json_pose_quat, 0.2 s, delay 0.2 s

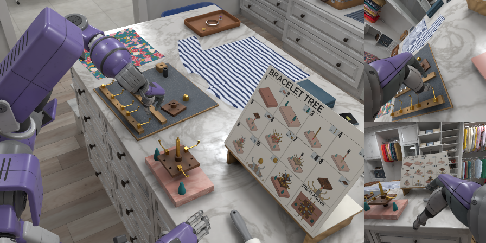R 474 -220 1041, 20 74 -64, 91 11 41, 96, tips 15 -12 123, 21 106 124, 4 106 125, -13 107 122. L 449 304 1014, -13 15 -98, -82 -57 2, 10, tips 15 -29 124, 15 -65 125, 6 -43 74, -10 -40 66. Base. Camera 388 -826 1904, 11 76 -64, 99 -15 0
{"right": {"position": [0.474, -0.220, 1.041], "rotation": [0.157, -0.537, -0.729, -0.395], "gripper": 0.096, "thumb": [0.015, -0.012, 0.123], "index": [0.021, 0.106, 0.124], "middle": [0.004, 0.106, 0.125], "ring": [-0.013, 0.107, 0.122]}, "left": {"position": [0.449, 0.304, 1.014], "rotation": [0.037, -0.881, 0.463, 0.093], "gripper": 0.010, "thumb": [0.015, -0.029, 0.124], "index": [0.015, -0.065, 0.125], "middle": [0.006, -0.043, 0.074], "ring": [-0.010, -0.040, 0.066]}, "base": [0.000, 0.000, 0.000]}

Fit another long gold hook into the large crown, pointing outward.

{"left": {"position": [0.409, 0.353, 1.004], "rotation": [0.021, -0.969, 0.195, 0.149], "gripper": 0.011, "thumb": [0.015, -0.028, 0.124], "middle": [0.006, -0.044, 0.073], "ring": [-0.010, -0.040, 0.065]}}
